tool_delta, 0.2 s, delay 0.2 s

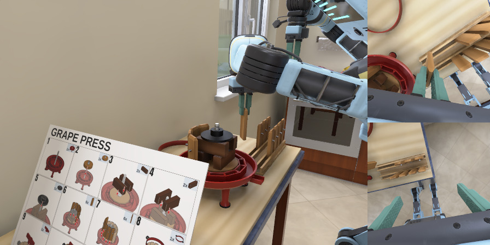R 434 89 1084, 0 100 0, 57 0 82, 110. L 216 260 919, 0 100 0, 99 0 13, 11. Base. Camera 1264, 0 31 95, 100 1 0

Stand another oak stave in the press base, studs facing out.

R500500500 L457431497500500412489 B500500500
